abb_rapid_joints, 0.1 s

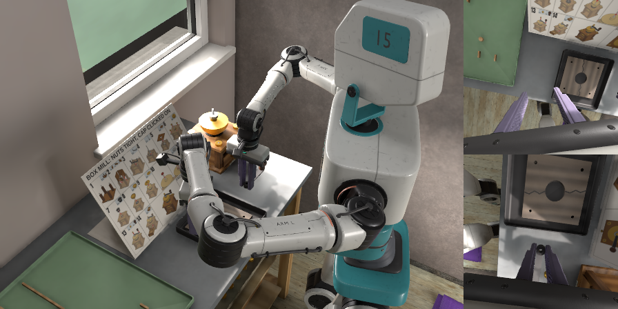R joints 85 44 -99 119 -100 81 4, 377 -160 73, 0 0 -100, 95 -31 0, 20. L joints 104 35 -98 102 -79 87 68, 450 139 197, 0 0 -100, 5 -100 0, 61. Torso joints 381. Base. Camera 140 1009 1215, 18 -74 -65, -97 -24 0
T_ROB_R: MoveAbsJ [84.8,43.9,-98.8,119.0,-99.6,81.1,4.1], vmax, fine, tool0;
T_ROB_R: g_MoveTo 19.9;
T_ROB_L: MoveAbsJ [103.6,35.3,-98.2,101.8,-79.1,87.5,68.5], vmax, fine, tool0;
T_ROB_L: g_MoveTo 60.8;
Set_torso [381.3];
Set_base [0.0,0.0,0.0];

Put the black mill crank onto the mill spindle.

T_ROB_R: MoveAbsJ [90.9,47.0,-96.8,117.4,-92.4,84.5,-1.6], vmax, fine, tool0;
T_ROB_R: g_MoveTo 0.0;
T_ROB_L: MoveAbsJ [103.7,35.3,-98.1,101.8,-79.0,87.6,68.5], vmax, fine, tool0;
Set_torso [380.3];
